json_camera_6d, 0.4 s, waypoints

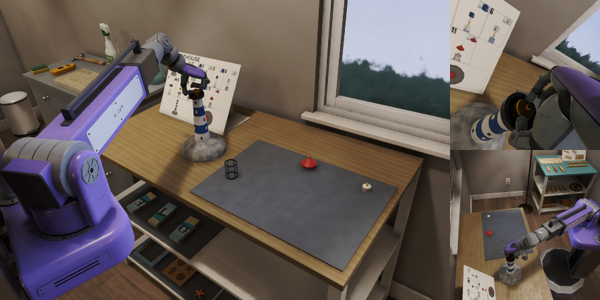R -103 -203 1287, 7 84 54, 91 -28 31, 8, tips 18 27 104, 18 67 105, 7 33 77, -8 29 70, -16 30 61. Camera 1565, -9 -84 -54
{"arm": {"position": [-0.103, -0.203, 1.287], "rotation": [-0.408, -0.473, 0.781, 0.910, -0.278, 0.307], "gripper": 0.008, "thumb": [0.018, 0.027, 0.104], "index": [0.018, 0.067, 0.105], "middle": [0.007, 0.033, 0.077], "ring": [-0.008, 0.029, 0.070], "little": [-0.016, 0.030, 0.061]}}

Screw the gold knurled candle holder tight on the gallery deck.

{"arm": {"position": [-0.106, -0.203, 1.288], "rotation": [0.435, -0.524, 0.732, 0.896, 0.173, -0.409], "gripper": 0.000, "thumb": [0.019, 0.038, 0.100], "index": [0.020, 0.055, 0.100], "middle": [0.007, 0.031, 0.072], "ring": [-0.008, 0.027, 0.065], "little": [-0.016, 0.031, 0.058]}}
